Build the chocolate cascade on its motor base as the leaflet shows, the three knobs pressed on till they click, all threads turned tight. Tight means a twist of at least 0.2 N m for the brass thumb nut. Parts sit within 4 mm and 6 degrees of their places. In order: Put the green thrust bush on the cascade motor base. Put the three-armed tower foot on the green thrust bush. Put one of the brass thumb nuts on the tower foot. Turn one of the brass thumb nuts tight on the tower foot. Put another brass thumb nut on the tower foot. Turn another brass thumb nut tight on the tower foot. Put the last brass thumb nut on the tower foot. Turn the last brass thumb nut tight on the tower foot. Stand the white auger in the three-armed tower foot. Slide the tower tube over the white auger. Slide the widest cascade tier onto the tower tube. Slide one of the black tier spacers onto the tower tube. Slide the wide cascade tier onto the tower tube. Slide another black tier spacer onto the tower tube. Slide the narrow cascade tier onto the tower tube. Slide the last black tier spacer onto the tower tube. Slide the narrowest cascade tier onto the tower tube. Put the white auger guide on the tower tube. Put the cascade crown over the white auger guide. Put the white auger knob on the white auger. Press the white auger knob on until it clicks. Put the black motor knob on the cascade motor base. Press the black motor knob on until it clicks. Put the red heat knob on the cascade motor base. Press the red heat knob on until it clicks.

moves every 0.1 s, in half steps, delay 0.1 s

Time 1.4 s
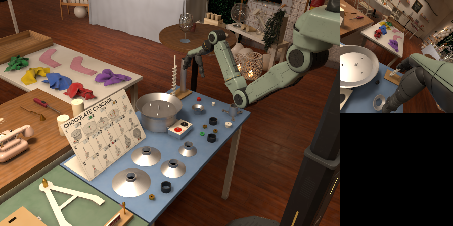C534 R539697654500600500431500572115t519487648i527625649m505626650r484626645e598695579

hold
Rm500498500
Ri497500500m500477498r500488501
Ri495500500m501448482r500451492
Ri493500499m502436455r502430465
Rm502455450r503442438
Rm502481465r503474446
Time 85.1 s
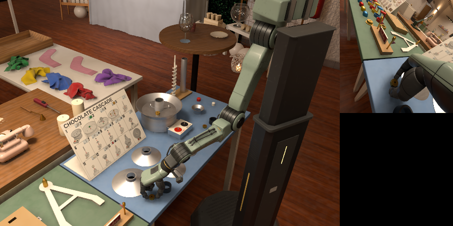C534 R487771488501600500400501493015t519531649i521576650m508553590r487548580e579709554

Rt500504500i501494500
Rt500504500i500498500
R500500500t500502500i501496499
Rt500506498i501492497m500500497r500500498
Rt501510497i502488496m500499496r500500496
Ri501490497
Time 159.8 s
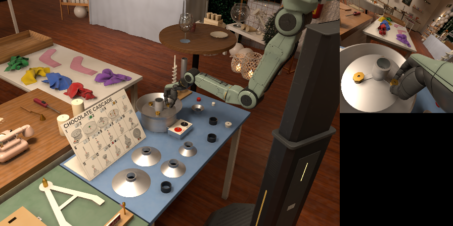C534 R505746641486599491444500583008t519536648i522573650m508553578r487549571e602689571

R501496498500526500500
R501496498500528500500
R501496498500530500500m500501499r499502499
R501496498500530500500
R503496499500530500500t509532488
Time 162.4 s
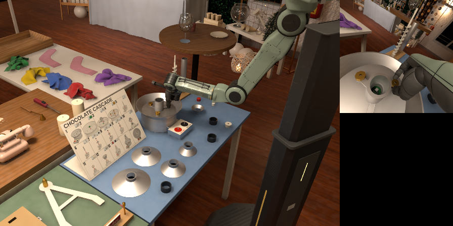C534 R505746641484598506538501593009t511536647i524574650m508555576r486552568e585683572

R502500501500494500500t502499500i499501500
R502500501500486500500
R500500500500476500500t502496500i499505500m500500501r500500501
R500498500500470500500t506495501i498506500m500499506r500498505
R502498501500466500500t506496501i497505499m500500507r501497508
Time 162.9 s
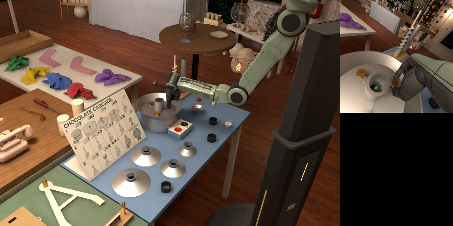C534 R505746641483599504525501597014t513533647i523578650m508554577r486552568e589685571

R502500501500464500500t505499501m500500507r501497508
R502500501500464500500i499500500m500500506r500499506
R502498501500468500500m500500503r500500504
R502498501502476501500t501501500m500500503
R502500501502484501500
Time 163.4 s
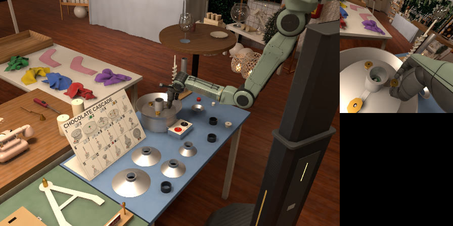C534 R505746641484599498493501600018t518531649i521582650m508554586r487548579e597688570

hold
R500500500m500499502
hold
hold
Rt501503500i500496500
Rt500504500i500495500
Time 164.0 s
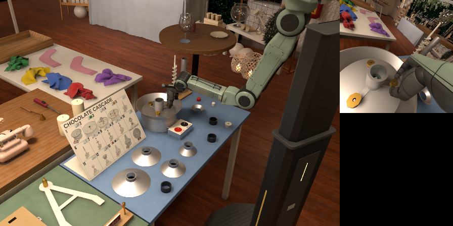C534 R505746641483599498488500599016t519531648i521581650m508553589r487549579e597688569

Rt500504500i500494500
Rt500501500i500494500
Rt500499500i500494500
Rt501506499i501493498
Rt502520494i503481493m500500497r500500497
Rt504533489i506470487m500500496r500500496
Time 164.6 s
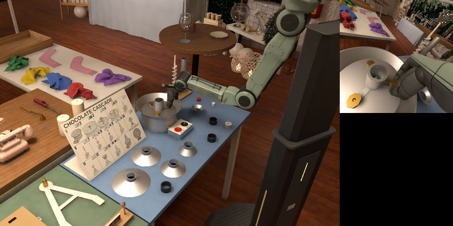C534 R505746641483599498488500599010t519534649i521574650m508553589r487549579e597688569

Rt504535486i506468485
Rt504535486i507467485m500500496r500500497
Rm500500496r500500497
Rt504534487m500500496r500500497
Rm500500496r500501497
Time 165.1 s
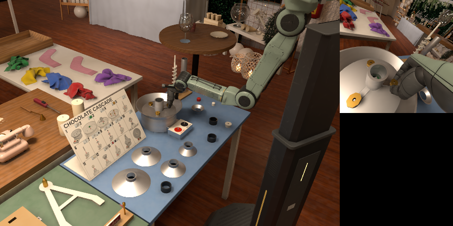C534 R505746641483599498488500599008t520536648i521573650m508553582r487549573e597688569

R500500500499506502500m500500496r500501497
R499500497499516502500
R499500497500522500500m500500497r500501497
R499500497500524500500
R499500497500526500500
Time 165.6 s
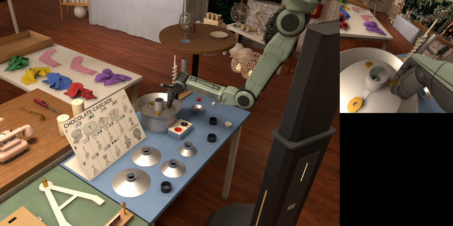C534 R505746641482598500498500600008t517536648i521573650m508553578r487550570e596687569

R502500497498526499500t508534487m500501499r500501499
R502500497498526499500
R502500497500526500500
R503500495501526498500t512534487
R503500495499526497500
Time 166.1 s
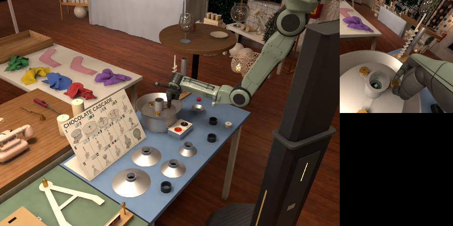C534 R505746641482598504524500597007t512537647i521573650m509554576r487551568e589685571

R505500496498526499500t515533487
R506500495498528499500
R506500495499522497500t518533487i506467485
R506500495499512497500t520533487
hold
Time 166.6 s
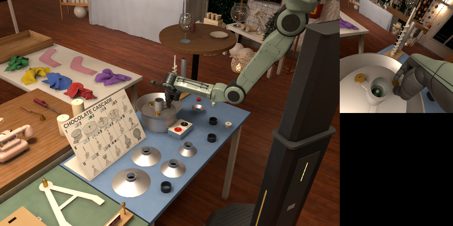C534 R505746641484598507543500590006t509538647i523573650m509554576r487551568e583683572

Rt521532488
hold
hold
R501500498t511517496i500482494
Rt499500500i500499500
R501502498t500499500i500501500
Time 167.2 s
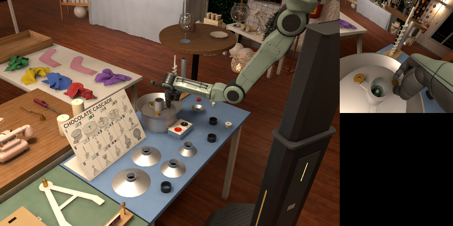C534 R505746641484598508544500590007t509538647i524574651m509554576r487551568e583682572

R503500499
R503488499t502499500i500500499
R501476498i500500499
R500468500t502495500i500504500m500500501r500500501
R500466500t505492501i498508500m500499506r500498506
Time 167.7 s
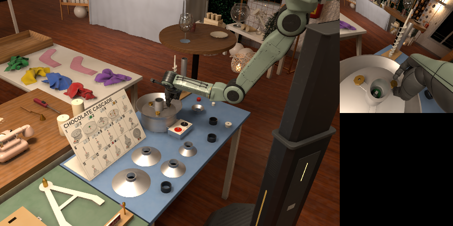C534 R505742641485599507545500589009t510536647i525576650m509554576r487551568e583682572

R500460500t506491501i496509500m500498509r500499506
R500454500t506494501m499498509r500499507
R502458501t504497501i497503500m499500507r500499506
R499470502t503499501r500499505
R499484502i499500500r500499503
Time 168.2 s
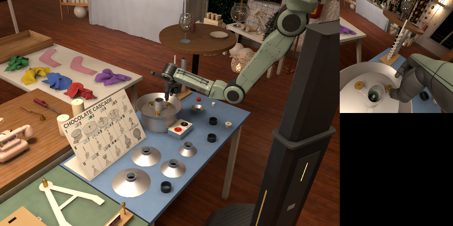C534 R505731641484599507545500589023t518526648i520586650m508552587r487549577e583682572

Rm500500502
hold
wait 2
Rt500496501i500505501m500500505
Rt500484502i502515502m499506526
Rt500472501i506529501m498533551
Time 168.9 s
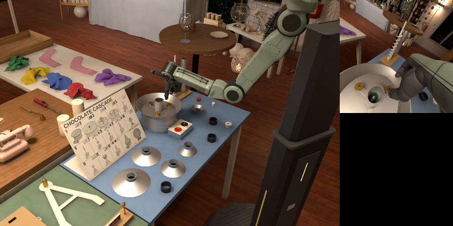C534 R505730641485599507545500589028t519524650i520590651m508552593r487548579e582682573

Rt501468498i510531498m497560551
Rt501476497i507521497m502564530
Rt500488497i505510497m503537507
Rm503518500
hold
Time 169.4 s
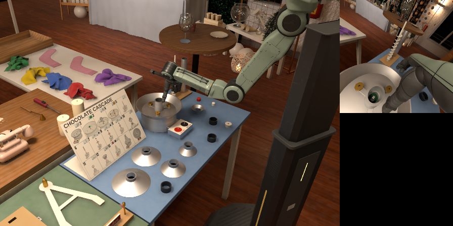C534 R505730641485599507545500589115t520488648i530625649m508620650r487548579e582682573

hold
hold
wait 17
R510494514503500507500t500507501i500493501m500497500
R523488530505502513500t500511501i500490501m500494500
R535482548509504518500t500513501i500489501m500491500
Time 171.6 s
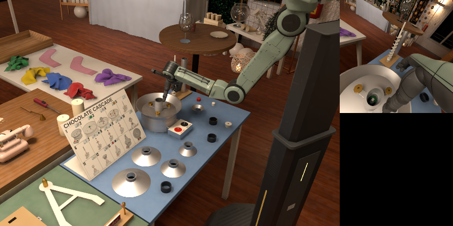C534 R506729643482598509545501589112t519492648i530621650m508623650r487548579e584683573

R543480565513506523500t500511500i500490500m500490500
R545484576515506527500t500510500i500490500m500489500
R543492583517508528500t500510500i500489500m500489500
R537500588517508528500t500511500i500489500m500489500
R531504594519510530500t500510500i500489500m500490500
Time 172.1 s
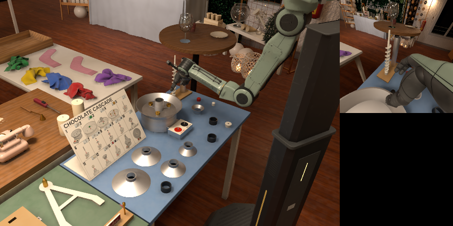C534 R517725666458588523550501586073t519511649i530601650m508605650r487548579e598687573

R528506594520510528500t500503500i500495500m500490500
R529504592521510526500t500503500i500496500m500495500
R526502583519510525500t500498500i501500500m500499500
R521500572517510521500t500507499i500495499m500497499r500500499
R510500553511508515500t500501500i500499500m500498500r500500501
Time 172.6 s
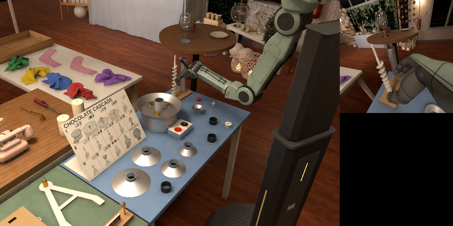C534 R524725690442570541557500582059t519517649i531594650m508596650r487548579e601687578

R502502533506504509500t500503500i500498500m500498500
R499502516t500499500i500501500r500500501
Ri500501500
Rt500499500
hold
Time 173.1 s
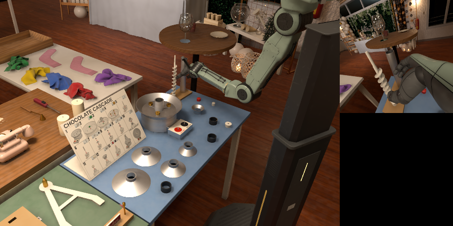C534 R524725695440567543559500581057t519518648i531594650m508595650r487548580e600686580

R497502501t500502500i500498500m500499500
R487508508502502501500t500505500i500495500m500495500
R477512516
R469516520t500504500i500495500m500495500
R467518524501500498500t500504500i500495500m500495500
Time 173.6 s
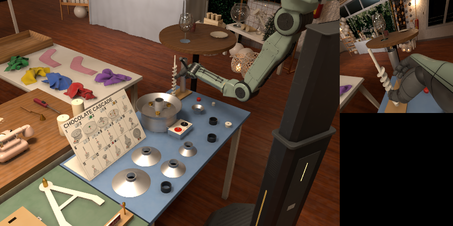C534 R519728698440566545560500580047t520523648i531589650m508589650r487548580e596684583

R471516521m500495500
R479512517t500503500i500496500m500495500
R489506509t500504500i500496500m500495500
Ri500496500m500495500
Rt500504500i500496500m500495500
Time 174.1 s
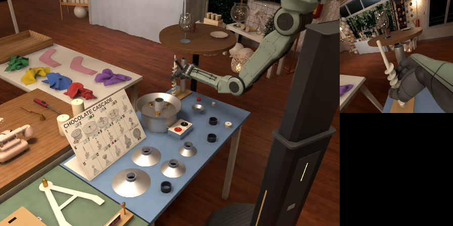C534 R514731702440567545560499580036t520527649i531583650m508582650r487548580e591681588

Rt500504500i500496500m500495500
Rt500504500i500496500m500495500
Rt500504500i500495500m500495500
Rt500499500i500495500m499500500
Ri500495500m500501500
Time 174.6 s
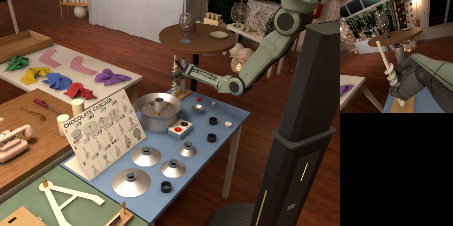C534 R514731702440567545560499580026t520531649i531576650m508576650r487548580e591681588

Rt500509498i499498499m500496498r500500499
Rt501520495i499495498m500491497r500500496
hold
Rt501516496i499493498r500500496
Rt501516496i499492498m499492497r500500497
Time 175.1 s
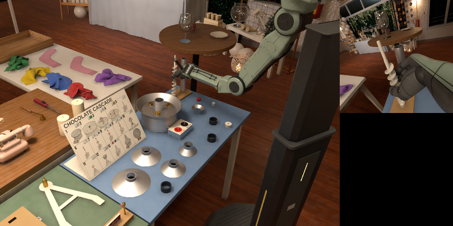C534 R514731702440567545560499580023t520533648i531576650m508575650r487548576e591681588

Rr500500497
Rt502517496m500491497r500500497
Rt502518496r500501497
Rt502518495i499492497r500501497
Rt502519495r500501497
Ri498491497m499491496r500501497
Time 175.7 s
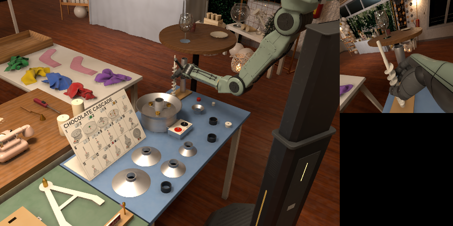C534 R514731702440567545560499580023t520533649i531575650m509575650r487549570e591681588

hold
Rt501520494m499490496r500502499
R500498500
R500488500t502521494i499490497
R500476500
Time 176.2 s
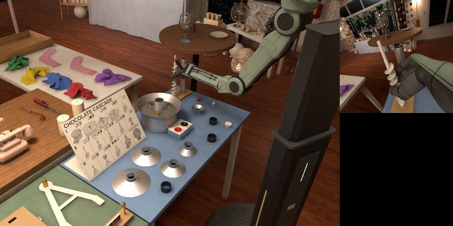C534 R514730702440567545560499580022t520533649i530575650m508574649r487552568e591681588

R500470500t502522494
R501468498t502522493m499490496
R500468500
R499468497
R495458487
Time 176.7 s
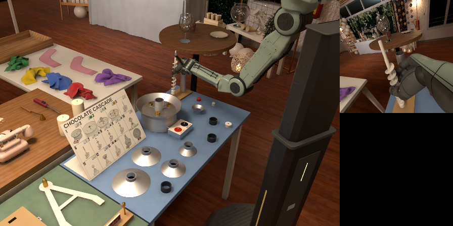C534 R515721701440567545560499580022t520534648i531576650m507575649r487552568e592682587

R487450469
R480444448500498500500
R472440430
R469442421500498500500
R467446417500496500500
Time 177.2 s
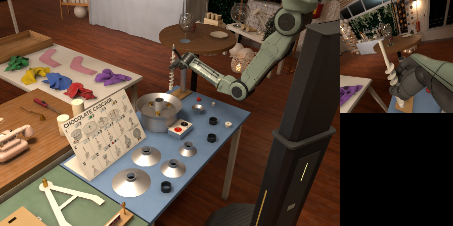C534 R509706686440567544559499581022t520534648i531576650m507575649r487552568e593684580

R468448415
R471448415500498500500
R472452413500496500500
R472456410
R472464406500496500500
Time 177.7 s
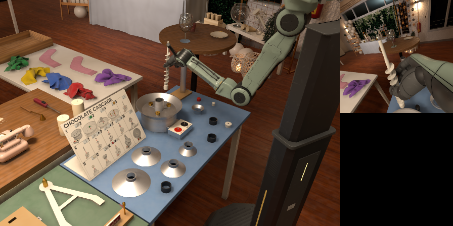C534 R501692662439566543557499582022t520534648i531576650m507575649r487552568e592686572

R472474403500496500500
R470484405500496500500
R471490408
R477496424500496500500t501521494i499489497m500489496
R482504444
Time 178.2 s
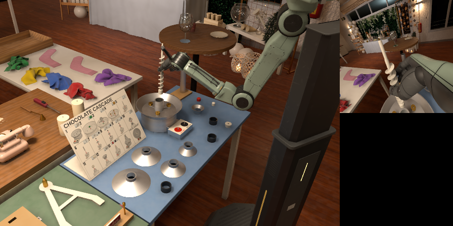C534 R494688638438566542554499584022t520534648i531576650m507575649r487552568e591687564

R491516470
R497524491
R500518500
R500506500
R500500500
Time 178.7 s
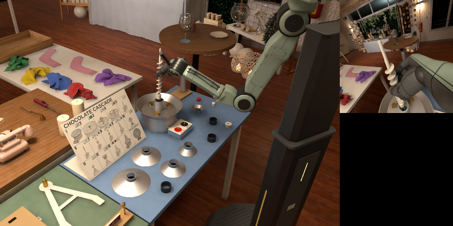C534 R492692634437566541554499584022t520534648i531575650m508574650r487552568e592687563

hold
R500502500
R500512500498500499500
R500526500
R500534500498502499500
R500536500
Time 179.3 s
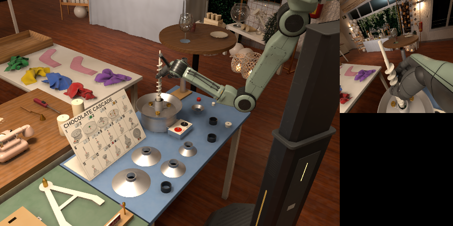C534 R492697634438567541554499584022t520534648i531575650m508574650r487552568e593688562

R498532499499500497500
R501528498
R501516498
hold
hold
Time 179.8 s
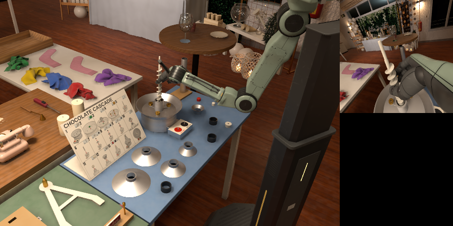C534 R492703633439568541554499584022t520534648i531575650m508574650r487552568e594688562

hold
R502504501500502500500
R502508501
R500510500500502500500
R500510500
R500510500
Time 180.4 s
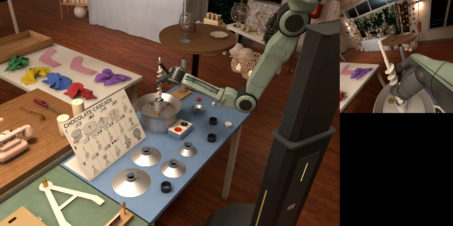C534 R492705634440568541556499583022t520534648i531575650m508574650r487552568e594688562

R500510500
R500508500
R503508499
R503510499
R500510500
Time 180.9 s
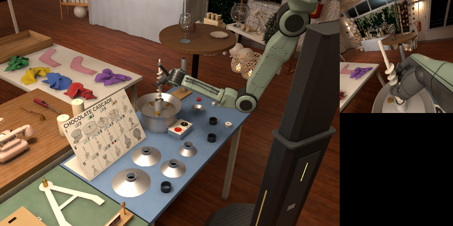C534 R493707634440568541556499583022t520534648i531575650m508574650r487552568e594688562

R500506500
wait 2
Rt500511497i499495498m500494497
Rt501500500i500499500m500499500
Rt500499500i500501500m500501500
hold
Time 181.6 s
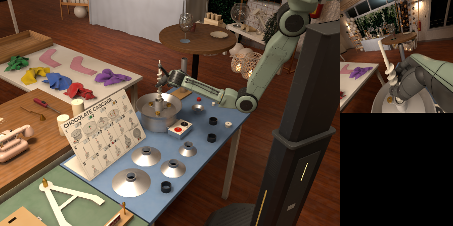C534 R493708634440568541556499583026t520531649i531576650m508576650r487552568e595688562

Rt499500500i500501500m500501500
Ri500501500m500501500
Rt500496500i500506500m500506500r500500501
Rt500492500i500509500m500510500r500498505
Rt500490500i500511500m500512500r500499506
Rt500490500i499511500m500512500r500499506
Rt500490500i499511500m500511500r500499506
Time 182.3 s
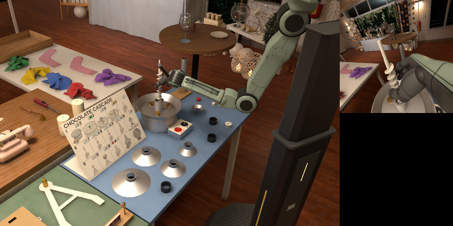C534 R493708634440568541556499583043t520524649i531586650m508586650r487550572e595688562

Rt500490500i500510500m500510500r500498505
Rt500494500
Rt500498500r500499502
Ri500501500r500500501
hold
hold
